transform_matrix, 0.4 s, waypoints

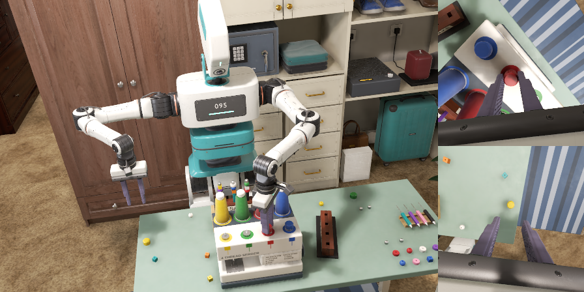R 342 -376 232, 0 0 -100, 0 -100 0, 45. L 578 93 226, 0 0 -100, 83 -55 -1, 29. Base. Camera 1663 -105 1270, -84 5 -54, 11 99 -9
right matrix: 1.000 -0.005 0.004 0.342 -0.005 -1.000 -0.005 -0.376 0.004 0.005 -1.000 0.232; gripper: 0.045
left matrix: 0.554 0.833 -0.004 0.578 0.833 -0.554 0.004 0.093 0.001 -0.005 -1.000 0.226; gripper: 0.029
base: 0.000 0.000 0.000

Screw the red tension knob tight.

right matrix: 1.000 -0.003 0.006 0.342 -0.003 -1.000 -0.003 -0.376 0.006 0.003 -1.000 0.232
left matrix: 0.694 0.720 -0.002 0.579 0.720 -0.694 0.005 0.092 0.002 -0.005 -1.000 0.226; gripper: 0.018
